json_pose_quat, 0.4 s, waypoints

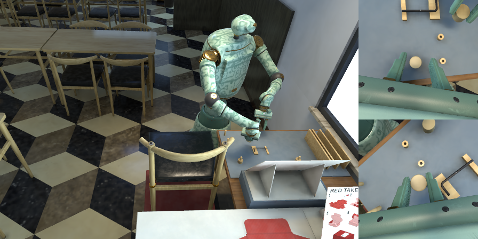R 515 -217 824, -23 44 -87, 88 48 1, 30. L 493 -79 831, 33 -39 -86, -77 -64 -1, 44. Base. Camera 1146 -1358 1976, -59 49 -65, 61 79 5
{"right": {"position": [0.515, -0.217, 0.824], "rotation": [0.218, -0.494, -0.831, -0.133], "gripper": 0.030}, "left": {"position": [0.493, -0.079, 0.831], "rotation": [0.109, 0.872, -0.412, 0.240], "gripper": 0.044}, "base": [0.000, 0.000, 0.000]}

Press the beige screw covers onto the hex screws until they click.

{"right": {"position": [0.516, -0.217, 0.824], "rotation": [0.217, -0.497, -0.829, -0.137], "gripper": 0.020}, "left": {"position": [0.494, -0.079, 0.808], "rotation": [0.109, 0.874, -0.410, 0.237]}, "base": [0.000, 0.000, -0.001]}
